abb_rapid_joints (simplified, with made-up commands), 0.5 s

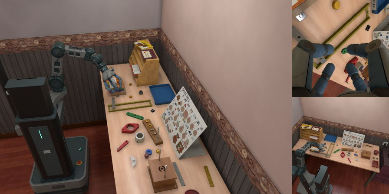R joints 31 60 7 106 29 31 47, 46 -544 132, -43 -48 -77, -82 -16 56, 43, tips 0 -31 157, 31 0 157, 0 31 157, -31 0 157. Torso joints 440. Base. Camera -1437 -520 1184, 78 -13 -61, -16 -99 1
MoveAbsJ [31.1,60.1,6.5,106.4,29.4,31.2,47.2], v10, fine, tool0;
g_MoveTo 43.3;
Set_thumb [0.0,-31.3,157.4];
Set_index [31.3,0.0,157.0];
Set_middle [0.0,31.0,157.2];
Set_ring [-31.2,0.0,157.4];
Set_torso [439.8];
Set_base [0.0,0.0,0.0];

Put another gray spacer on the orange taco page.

MoveAbsJ [55.5,33.6,11.4,90.5,48.4,61.6,10.4], v300, fine, tool0;
g_MoveTo 43.7;
Set_thumb [0.0,-32.0,157.4];
Set_index [31.4,0.0,157.0];
Set_middle [0.0,31.1,157.1];
Set_ring [-31.0,0.0,157.3];
Set_base [0.1,0.0,0.0];
